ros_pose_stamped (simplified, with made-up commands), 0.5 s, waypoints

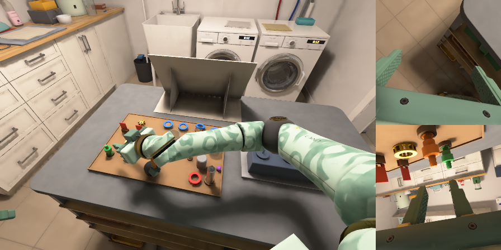R 579 11 100, 76 49 -43, -54 84 0, 35. L 475 363 80, 42 0 -91, 0 -100 0, 110. Base. Head -25 44. Camera 162 -35 524, 65 -30 -70, -42 -91 0
right_pose: {position: {x: 0.5787, y: 0.0111, z: 0.0999}, orientation: {x: -0.238, y: 0.812, z: 0.151, w: 0.511}}
right_gripper: {position: 0.0348}
left_pose: {position: {x: 0.4754, y: 0.3634, z: 0.0796}, orientation: {x: -0.976, y: 0.000, z: -0.217, w: 0.000}}
left_gripper: {position: 0.1100}
base: {forward: 0.0000, left: 0.0000, turn_left: 0.000}
head: {pan: -0.437, tilt: 0.769}

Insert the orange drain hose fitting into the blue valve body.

right_pose: {position: {x: 0.5776, y: 0.0128, z: 0.0493}, orientation: {x: -0.238, y: 0.812, z: 0.151, w: 0.511}}
left_pose: {position: {x: 0.4755, y: 0.3634, z: 0.0794}, orientation: {x: -0.976, y: 0.000, z: -0.217, w: 0.000}}
